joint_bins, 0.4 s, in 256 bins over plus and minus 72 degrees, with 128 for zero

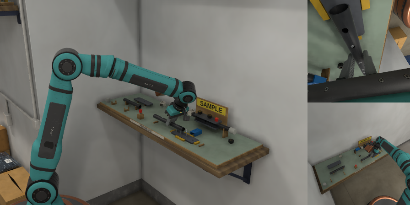R joints 47 11 101 28 83 -122, 575 -394 60, 19 47 -86, -93 37 0, 22. Camera -777 -1100 710, 81 48 -33, 51 -86 0

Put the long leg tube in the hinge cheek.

128 128 130 129 125 126 0
